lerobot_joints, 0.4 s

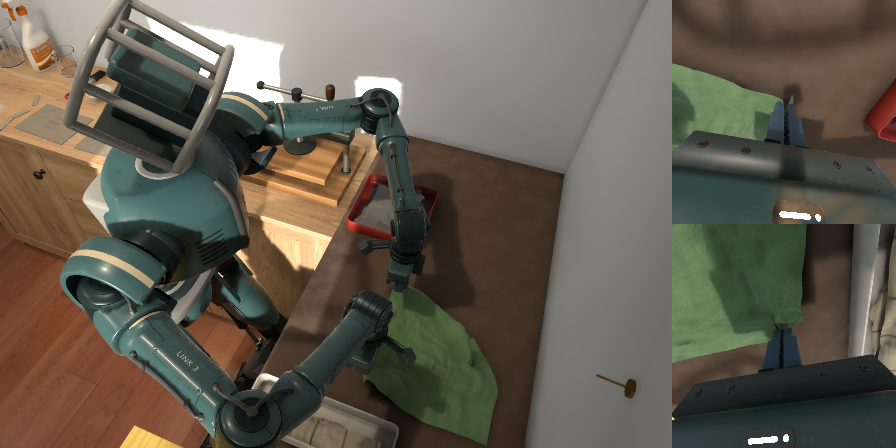R joints 86 25 -101 98 -95 78 79, 435 -65 37, -1 0 -100, -8 -100 0, 2. L joints 90 36 -103 101 87 -77 65, 455 143 48, 1 1 -100, 0 100 1, 3. Torso joints 395. Base. Camera 529 -540 1017, -21 63 -75, 95 33 1
{"right_j1.pos": 86.4, "right_j2.pos": 25.0, "right_j3.pos": -101.0, "right_j4.pos": 98.4, "right_j5.pos": -94.8, "right_j6.pos": 78.2, "right_j7.pos": 78.6, "right_grip.pos": 2, "left_j1.pos": 89.8, "left_j2.pos": 36.2, "left_j3.pos": -103.4, "left_j4.pos": 100.6, "left_j5.pos": 86.8, "left_j6.pos": -77.3, "left_j7.pos": 65.0, "left_grip.pos": 3, "t1.pos": 395.3, "forward.pos": 0.0, "left.pos": 0.0, "turn_left.pos": 0.0}

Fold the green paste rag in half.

{"right_j1.pos": 90.7, "right_j2.pos": 25.5, "right_j3.pos": -97.6, "right_j4.pos": 100.4, "right_j5.pos": -90.3, "right_j6.pos": 82.6, "right_j7.pos": 78.7, "right_grip.pos": 5, "left_j1.pos": 93.7, "left_j2.pos": 37.8, "left_j3.pos": -100.4, "left_j4.pos": 103.2, "left_j5.pos": 90.6, "left_j6.pos": -82.0, "left_j7.pos": 65.3, "left_grip.pos": 5, "t1.pos": 395.2, "forward.pos": -0.2, "left.pos": 0.0, "turn_left.pos": 0.0}
